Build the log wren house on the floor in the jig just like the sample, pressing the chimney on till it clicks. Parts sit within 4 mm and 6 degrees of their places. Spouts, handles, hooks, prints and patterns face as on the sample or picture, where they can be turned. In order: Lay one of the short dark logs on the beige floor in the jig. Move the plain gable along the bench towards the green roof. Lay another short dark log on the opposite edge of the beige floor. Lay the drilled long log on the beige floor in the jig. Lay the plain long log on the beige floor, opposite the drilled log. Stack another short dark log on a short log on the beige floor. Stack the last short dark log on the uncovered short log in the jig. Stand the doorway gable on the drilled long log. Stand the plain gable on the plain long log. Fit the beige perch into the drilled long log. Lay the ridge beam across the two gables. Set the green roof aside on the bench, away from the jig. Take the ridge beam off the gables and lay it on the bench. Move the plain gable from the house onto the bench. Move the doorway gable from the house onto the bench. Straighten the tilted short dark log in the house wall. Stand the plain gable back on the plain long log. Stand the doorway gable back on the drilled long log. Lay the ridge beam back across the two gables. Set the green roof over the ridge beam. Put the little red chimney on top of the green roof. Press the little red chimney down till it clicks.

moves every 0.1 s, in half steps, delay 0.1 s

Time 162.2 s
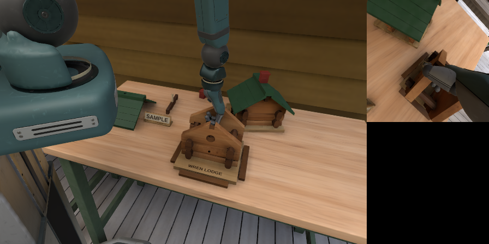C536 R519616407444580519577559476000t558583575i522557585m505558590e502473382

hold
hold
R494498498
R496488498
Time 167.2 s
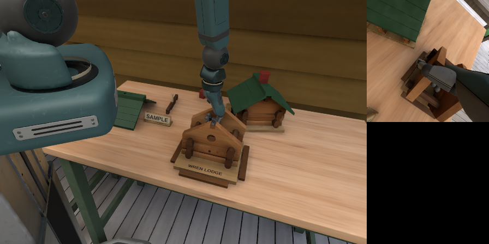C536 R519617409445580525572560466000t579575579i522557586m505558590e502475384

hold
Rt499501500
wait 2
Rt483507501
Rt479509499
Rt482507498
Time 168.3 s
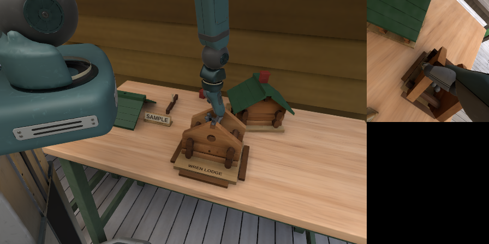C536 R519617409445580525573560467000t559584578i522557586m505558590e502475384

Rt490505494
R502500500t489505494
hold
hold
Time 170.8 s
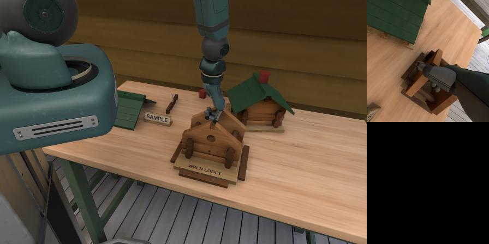C536 R519606407446580526573560467000t574575584i522557586m505558590e497466379

R500408500
R500426500t499500500
R500450500
R500476500t499501499
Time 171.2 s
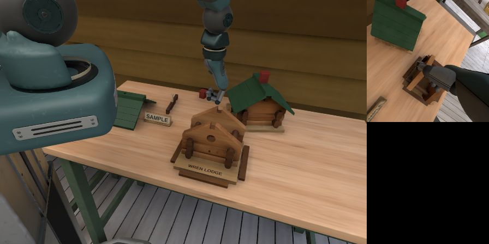C536 R518592407446580526573560467000t574575584i522557586m505558590e490457374

Rt499501499
Rt498501499
hold
Rt498500499
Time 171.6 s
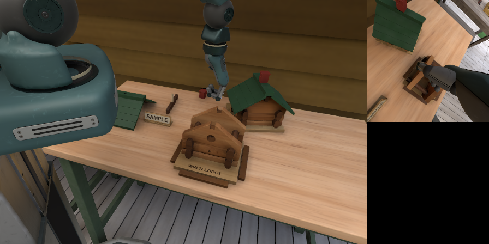C536 R518590407445580525573560467000t572576583i522557586m505558590e488455372

Rt504493504i499500511m500499499
Rt502469524i498510530m500496496
Rt480441539i495532537m501490490
Rt448433535i494542524m501489488
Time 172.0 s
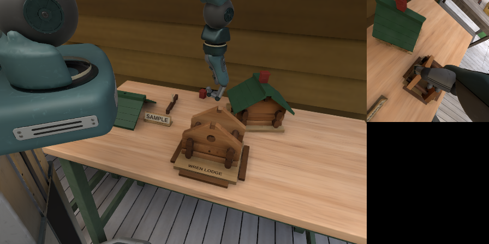C536 R518590407445580525573560467000t575557599i521563610m505555587e488455372

Rt449444516i496535506
Rt462467501
Rt487484497m500497496
Rt492494498i499502499
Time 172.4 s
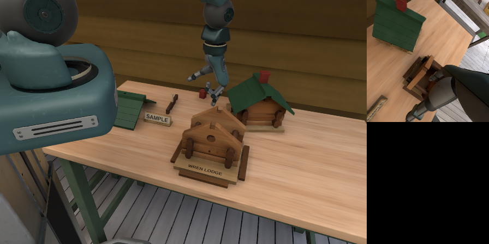C536 R518590407445580525573560467069t519490624i516603625m506545576e488455372

hold
Rt497506501i499493501
R494500504500494500500t499512501i500488500
R486500509502488498500t500513501i500490500
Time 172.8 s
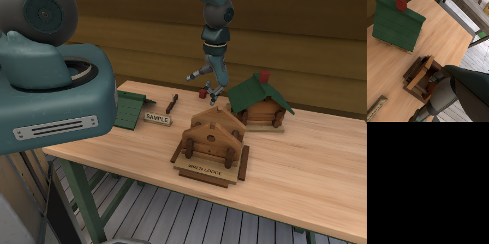C536 R518590407445580525573560467063t515492624i515597626m506544574e488455372

R471504517504480496500t500511497i500494497
R459506522504472494500t500510491i500491486
R451510528506466492500t501512483i501489482
R447512532506462492500t500510486i501491486
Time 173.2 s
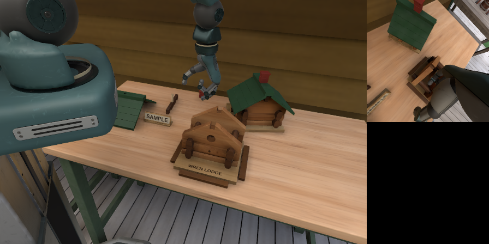C536 R512591411444581518579558481039t516509619i515582617m506544574e486455374

R445512532506462492500t500511491i501491494
R445512532506462492500t501511497i501490499
R445512532506462492500t501506499i501495500
R444512534506462492500i501495500
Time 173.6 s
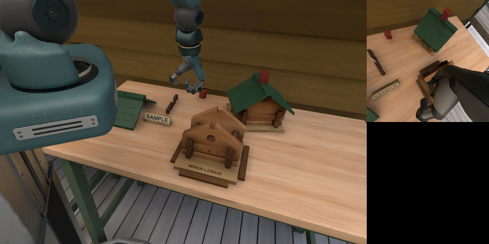C536 R499594418446584505584553509018t517523607i517569608m506544574e480455380

R442512533506462492500
R442512533506462492500
R442512533506462492500t501503500
R442512533506462492500
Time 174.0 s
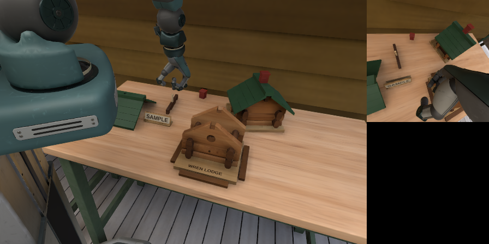C536 R488597424451587494581547535016t517524607i518567608m506544574e474456386

R442512533506462492500t500501500
R443512531506462492500t499501499i500497499m500500499
R443512531508462492500t500501499i499500500m500500501
R440512533508462492500i500501500m500500501
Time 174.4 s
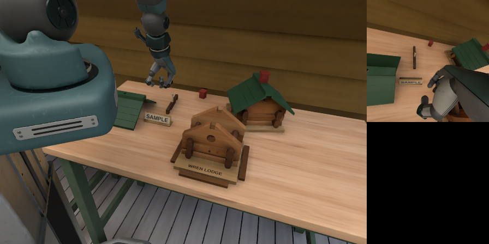C536 R479599430458590486572542555013t517526606i518565607m506543573e470457390

R440512533508462492500t500501500
R440512533508462492500
R440512533508464492500
R440512533508464492500
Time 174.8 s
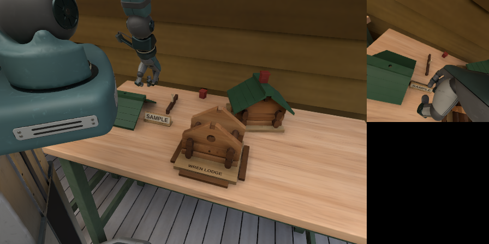C536 R466602437470593481554533577013t517528606i518567608m506543574e462460396

R442512533508462490500
R440512533510462490500
R441512531510464490500
R441512531508464490500
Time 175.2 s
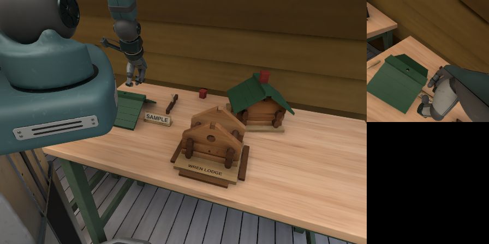C536 R456604443480596480536526590012t517528606i518567608m506543574e457462400

R441512531508464490500
R441512531508464490500
R440510533510464490500
R441512531510464490500
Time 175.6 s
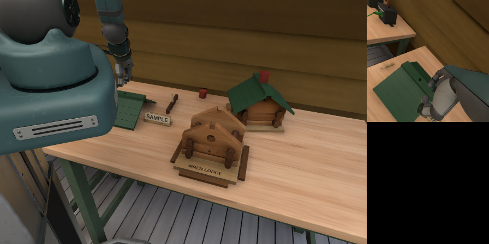C536 R445607450492598482512518597012t517528606i518567608m506543574e449466404

R441512531512464491500
R441512529510466490500
R441510531511466488500
R441512529513464489500
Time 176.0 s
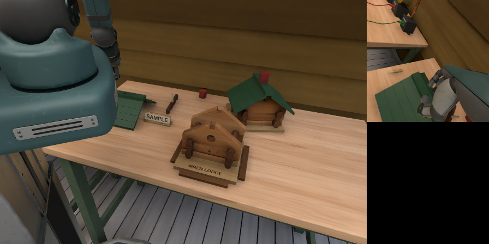C536 R434609457504599489488511599013t517528606i518567608m506543574e442470407

R441512529513466489500
R441514529513466489500
R443520531513466489500
R443528530513466487500
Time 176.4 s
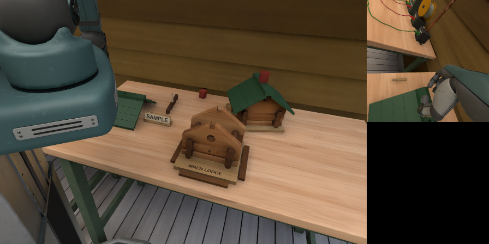C536 R422612464514599500464505593013t517528606i518567608m506543574e435474410

R443538530513468489500
R445548528515470489500
R457560522512476491500
R469570515508482492500
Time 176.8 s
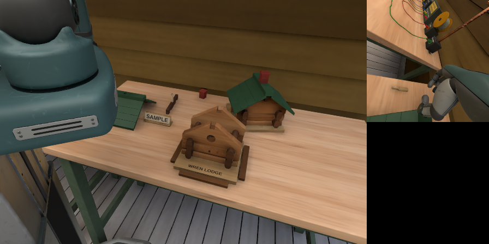C536 R411623471522596514443501582013t517528606i518567608m506543574e426487415

R484578507
R492578502
R496562498
R498540498
